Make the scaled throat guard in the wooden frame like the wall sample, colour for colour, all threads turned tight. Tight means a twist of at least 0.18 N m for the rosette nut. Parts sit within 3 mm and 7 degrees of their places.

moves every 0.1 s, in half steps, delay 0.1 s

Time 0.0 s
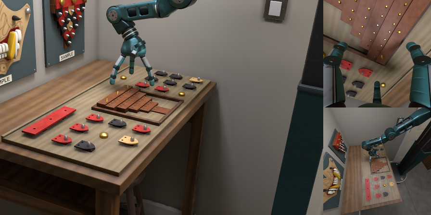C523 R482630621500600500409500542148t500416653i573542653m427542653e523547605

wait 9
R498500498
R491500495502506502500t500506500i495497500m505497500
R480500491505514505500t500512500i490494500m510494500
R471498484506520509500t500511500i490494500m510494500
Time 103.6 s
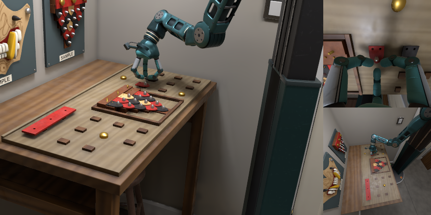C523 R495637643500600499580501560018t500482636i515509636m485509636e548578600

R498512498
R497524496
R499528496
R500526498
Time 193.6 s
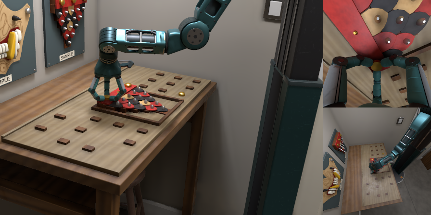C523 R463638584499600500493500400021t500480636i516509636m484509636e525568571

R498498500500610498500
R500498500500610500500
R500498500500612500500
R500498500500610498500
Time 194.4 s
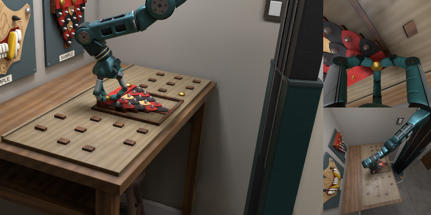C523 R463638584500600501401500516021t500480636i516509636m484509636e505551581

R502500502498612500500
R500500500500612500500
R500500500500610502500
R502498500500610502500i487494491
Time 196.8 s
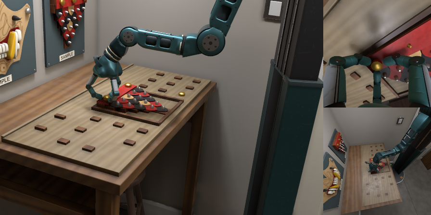C523 R463638584500600500600500505032t500476636i521512636m479512636e547577576

R500500500500494500500
R502500500500460498500
R502500500500424498500
R498498502500404500500
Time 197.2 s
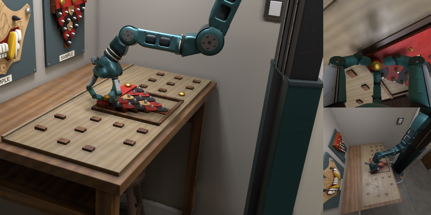C523 R464639584501600500594499533032t500476636i521512636m479512637e545577578

R496500503500394502500
R498500502500388500500
R498498500500388500500
R498498500500390500500
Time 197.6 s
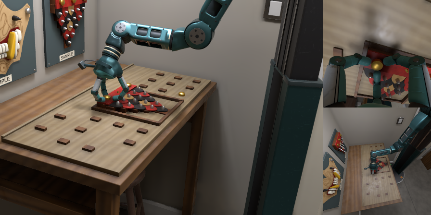C523 R464638584500600501541499591032t500476636i521512636m479512637e534572583

R498500500500390500500
R498500500500388500500
R500500500500388498500
R500498500500390498500
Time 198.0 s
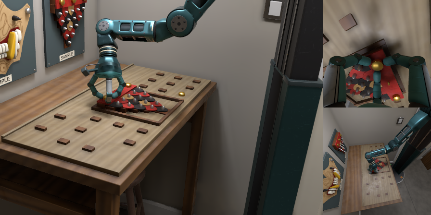C523 R464639584500600501460499592032t500476636i521512636m479512637e519563585

R498498498500390498500
R500500498500390500500
R500500498500390500500
R502500498500390500500
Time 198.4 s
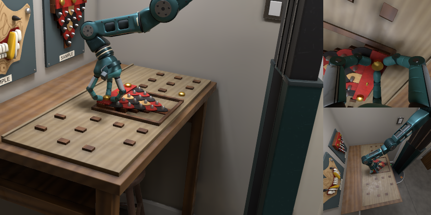C523 R464639584500600500405500533032t500476636i521512636m479512637e506552582

R500498498500388500500
R500500498502388500500
R500500500502390500500
R502500500502390500500
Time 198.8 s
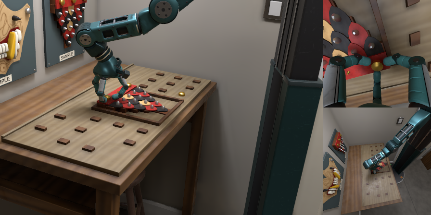C523 R463638584499600500412499452032t500476636i521512636m479512637e509556574

R502500500500390500500
R502500500500390500500
R502500500502388500500
R502500500502390500500
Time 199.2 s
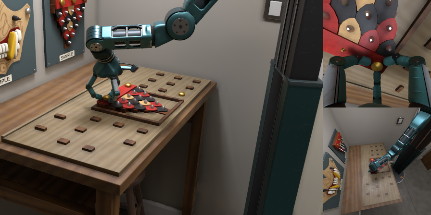C523 R463638584500600500477500403032t500476636i521512636m479512637e524567571

R502500500500390500500
R502502500500390500500
R502502502500390500500t500501500i499499500m501499500
R502500502500392502500t500505500i496497500m505497500
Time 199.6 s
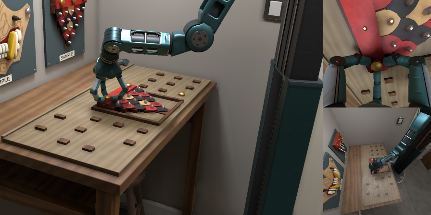C523 R464639584501600500556499417032t500476636i521512636m479512637e539575572

R500500500498396502500
R500500500500422502500t500504500i496497500m505497500
R500500502500462502500t500498500i496497500m500500499
R502502502500512500500t500499500i499500500m501499499
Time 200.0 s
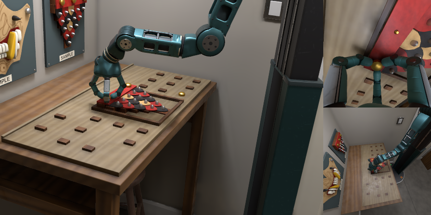C523 R463638584500600500592500460024t500479637i517510637m482510637e546577574

R502502500500562498500t500504498i496497497m506496496
R500500498500594498500t500508495i492496494m511494493
R498500500500606500500t500509495i491495493m511493493
R498500502500610500500t500509494i491495493m511493492
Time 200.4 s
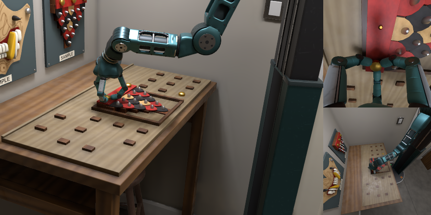C523 R464639584500600499553499415021t500479636i515508635m484509636e539575572

R498498502500612500500t500510494i490494493m512493492
R498498502502612500500i491494494
R498498502502612500500m512492492
R500500502500612500500
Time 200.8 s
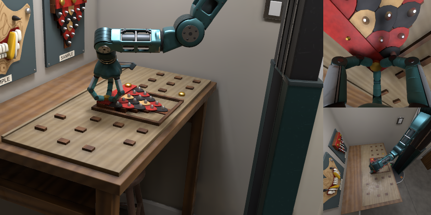C523 R463639584499600500473500404021t500479636i515508635m484509636e523567570

R501498504498612498500
R503498504498612498500
R503498504500612498500
R503498504498612498500
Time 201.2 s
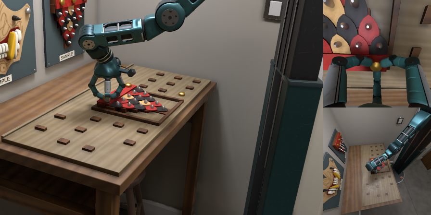C523 R463639584500600501411500455021t500480636i515509635m484510636e509556574

R505498503498612500500
R505498503498612500500
R505500503498612500500
R506500501498614500500
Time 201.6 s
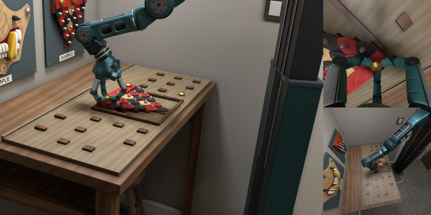C523 R463639584500600501407500536021t500480636i515509636m484509636e506552582

R506500501498614500500
R504500499496612503500i489493492
R504500499496612503500
R504498499498612502500
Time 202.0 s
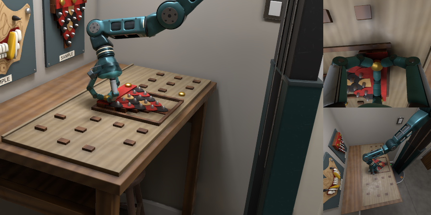C523 R463639584501600501464499593021t500481636i516509636m484509636e518563585

R504498499498612502500
R502500498498612502500
R502498498498614502500
R502498498499614504500
